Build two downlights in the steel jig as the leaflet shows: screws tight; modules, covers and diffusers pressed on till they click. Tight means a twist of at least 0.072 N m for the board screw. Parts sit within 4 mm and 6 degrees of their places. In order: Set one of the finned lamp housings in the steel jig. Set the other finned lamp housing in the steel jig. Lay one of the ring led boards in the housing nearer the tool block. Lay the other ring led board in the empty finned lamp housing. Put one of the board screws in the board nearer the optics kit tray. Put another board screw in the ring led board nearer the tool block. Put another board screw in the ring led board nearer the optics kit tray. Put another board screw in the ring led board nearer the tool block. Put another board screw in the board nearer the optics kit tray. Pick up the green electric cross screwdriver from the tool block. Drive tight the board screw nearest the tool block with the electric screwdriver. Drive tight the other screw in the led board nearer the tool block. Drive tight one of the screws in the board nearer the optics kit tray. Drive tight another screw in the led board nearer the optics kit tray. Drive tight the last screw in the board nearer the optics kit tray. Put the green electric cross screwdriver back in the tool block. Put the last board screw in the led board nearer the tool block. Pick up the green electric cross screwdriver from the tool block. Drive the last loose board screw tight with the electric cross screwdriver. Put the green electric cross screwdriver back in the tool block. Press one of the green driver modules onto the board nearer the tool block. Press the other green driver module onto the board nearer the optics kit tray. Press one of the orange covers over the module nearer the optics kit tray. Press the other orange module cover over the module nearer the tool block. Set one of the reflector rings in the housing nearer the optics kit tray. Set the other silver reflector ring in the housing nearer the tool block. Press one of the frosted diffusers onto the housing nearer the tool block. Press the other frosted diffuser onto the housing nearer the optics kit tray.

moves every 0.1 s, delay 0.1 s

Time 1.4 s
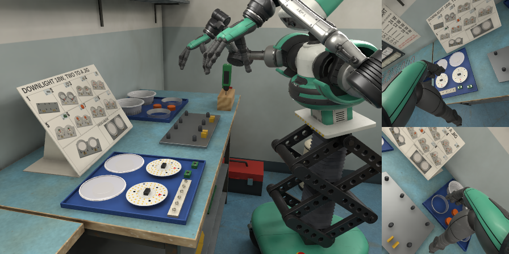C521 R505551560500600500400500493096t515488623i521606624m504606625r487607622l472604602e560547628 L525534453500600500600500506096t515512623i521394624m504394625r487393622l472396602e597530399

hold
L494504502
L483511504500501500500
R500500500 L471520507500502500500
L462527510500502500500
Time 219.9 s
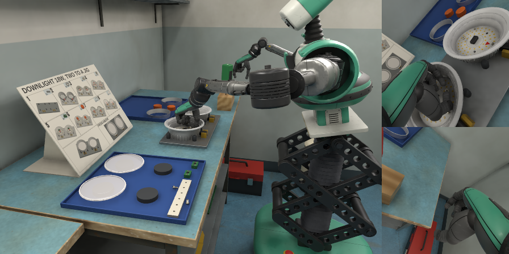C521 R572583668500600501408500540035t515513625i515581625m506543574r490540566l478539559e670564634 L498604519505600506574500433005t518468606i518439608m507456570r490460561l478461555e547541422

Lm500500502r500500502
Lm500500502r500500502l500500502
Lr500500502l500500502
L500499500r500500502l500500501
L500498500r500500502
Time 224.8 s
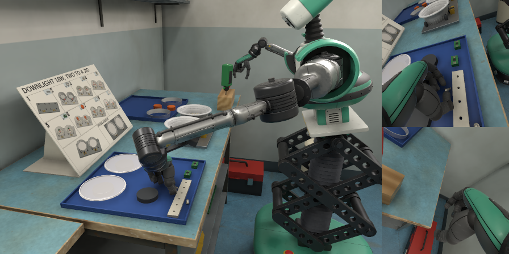C521 R572583668500600501408500540035t515513625i515581625m506543574r490540566l478539559e670563634 L486611420524597504514500401005t518468606i518438608m506457574r490460566l478461560e551547419

Lt500498500i500503500
Lt500496500i501505500
Li501505500
Lt500497500i501505500
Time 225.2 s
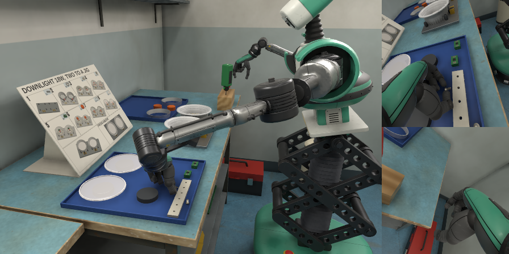C521 R572583668500600501408500540035t515513625i515581625m506543574r490540566l478539559e670563634 L486611420524597504514500401001t518465606i519441608m506457574r490460566l478461560e551547419

Li500505500
Lt500502500i500501499
Lt500500499i500502498m500500498r500500499l501500499
Lt500498498i500503497m500500497r500500497l501500497
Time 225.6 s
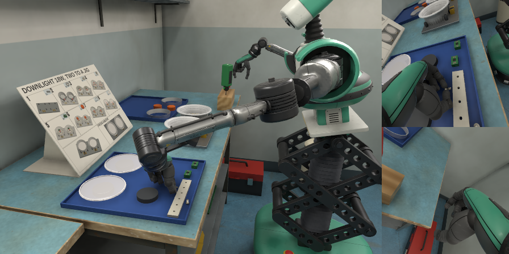C521 R572583668500600501408500540035t515513625i515581625m506543574r490540566l478539559e670563634 L486611420524597504514500401000t518465607i519444608m506457574r490460566l478461560e551547419

Lt500496498m500500497
Lm500500497r500500497
Li500503499m500500497r500500497l500500498
Lm500500497l500500498
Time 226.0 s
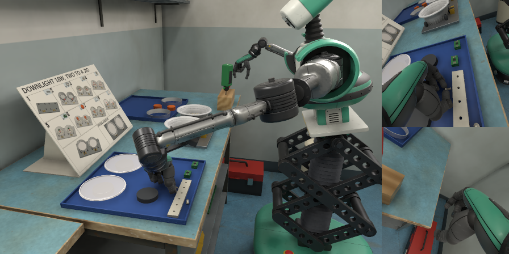C521 R572583668500600501408500540035t515513625i515581625m506543574r490540566l478539559e670563634 L486611420524597504514500401000t518464606i519445607m506457571r490460563l479461557e551547419

Lm500500497r500500497l501499498
Lm500500497r500499497l501499498
L500499500
L500498500t501496499m500499497l500499498
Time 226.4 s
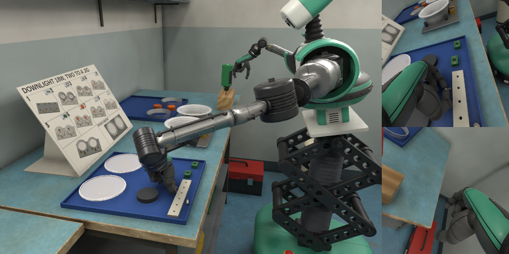C521 R572583668500600501408500540035t515513625i515581625m506543574r490540566l478539559e670563634 L486611420524597504514500401000t518464606i519445607m506457567r490459559l479460554e551547419

L500497500
L500496500r500499499
L500496500
L500496500
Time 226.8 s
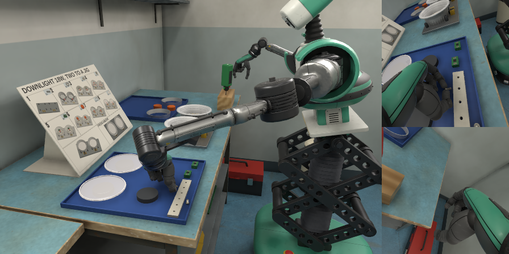C521 R572583668500600501408500540035t515513625i515581625m506543574r490540566l478539559e670563634 L486610420524597504514500401000t518464606i519445608m506456565r490459558l479459553e551547419

hold
hold
hold
L500491500
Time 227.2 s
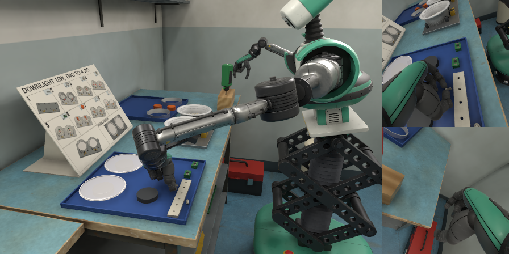C521 R572583668500600501408500540035t515513625i515581625m506543574r490540566l478539559e670563634 L486609420524597504514500401000t518464606i519445608m506456565r490458558l479459552e551547419

L501483500499501500500
L501478500499501504500
L503479500499500508500
L504486499499500513500
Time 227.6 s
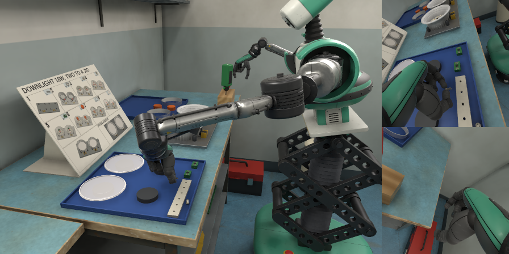C521 R572583668500600501408500540035t515513625i515581625m506543574r490540566l478539559e670563634 L486602420520598502513500401000t518464606i519445608m506456565r490458558l479459552e553544416

L505494499498500516500
L506499499498500518500
L506500500498500519500
L506500500498500519500
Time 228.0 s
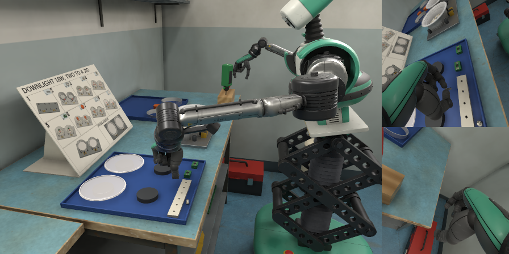C521 R572583668500600501408500540035t515513625i515581625m506543574r490540566l478539559e670563634 L488600419497600499513500401000t518464606i519445608m506456564r490458558l479459552e568542406

L505500500498500519500
L505500499498500519500e535501489
L505501499498500519500e534502490
L505501500498500518500e533504492
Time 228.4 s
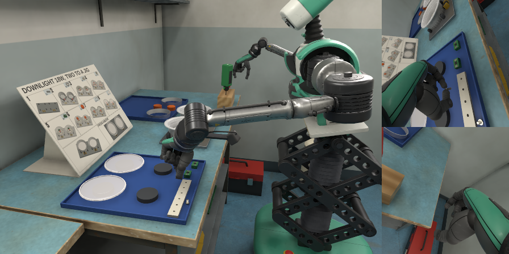C521 R573583668500600501408500540035t515513625i515581625m506543574r490540566l478539559e670564634 L489600419470595495514499401000t518464606i519445608m506456564r490458558l479459552e583541400

L505499500498500518500
L506501500498500518500
L506502499498500518500
L504502500498500516500
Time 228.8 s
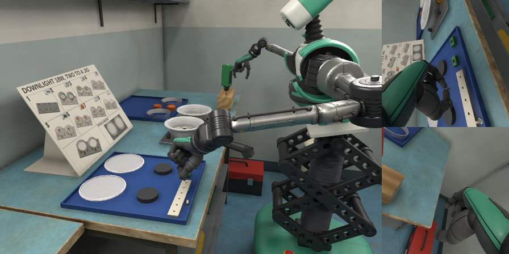C521 R572583668500600501408500540035t515513625i515581625m506543574r490540566l478539559e670564634 L490600419449586492514499401000t518464606i519445608m506456564r490458558l479459552e596542398

L503502500498500514500
L503501500499500513500
L503501499499500511500
L502505499499501508500
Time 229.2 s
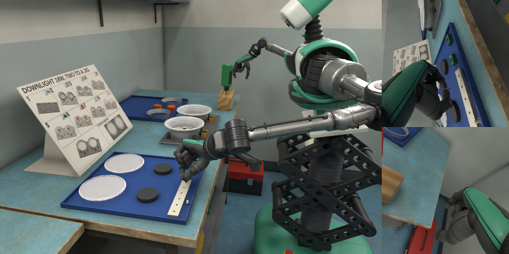C521 R572583668500600501408500540035t515513625i515581625m506543574r490540566l478539559e670564634 L491600419430571490515500401000t518464606i519445608m506456564r490458558l479459552e605544398

L502509500499501506500
L501510500
L501509500
L500505500
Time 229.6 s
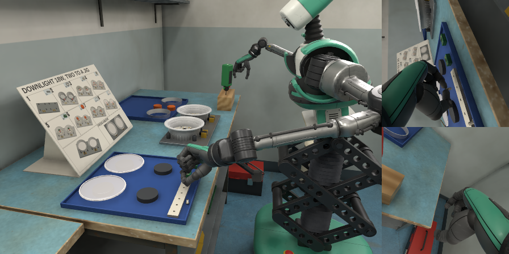C521 R572583668500600501408500540035t515513625i515581625m506543574r490540566l478539559e670564634 L491603418426566489514500401000t518464606i519445608m506456564r490458558l479459552e608547398

L500502500
Lt500496498
hold
L500500500
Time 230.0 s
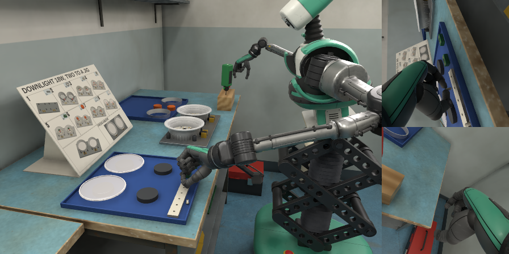C521 R572583668500600501408500540035t515513625i515581625m506543574r490540566l478539559e670564634 L491604418426566489514500401000t518464606i519445608m506456564r490458558l479459552e608547398

L501502499
L501505499
hold
hold
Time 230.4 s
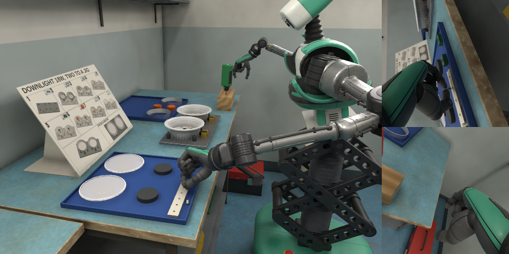C521 R572583668500600501408500540035t515513625i515581625m506543574r490540566l478539559e670564634 L491606418426566489514500401000t518464606i519445608m506456564r490458558l479459552e608547398

hold
L500500500
L500501500
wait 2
L500500500
